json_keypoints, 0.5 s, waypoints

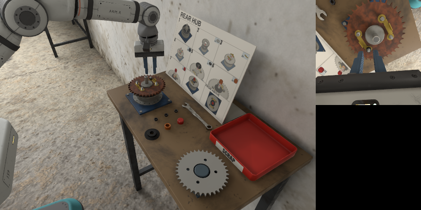R 734 157 123, -1 0 -100, -95 32 1, 21. Base. Camera 498 -594 605, 25 72 -65, 93 -36 -4
{"arm": {"points": [735.1, 157.2, 242.6, 753.3, 150.6, 122.4, 714.2, 163.9, 122.8]}, "base": [0.0, 0.0, 0.000]}

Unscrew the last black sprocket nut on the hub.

{"arm": {"points": [735.0, 161.7, 216.6, 753.6, 154.7, 96.5, 715.8, 170.0, 96.7]}, "base": [0.4, 0.0, 0.000]}
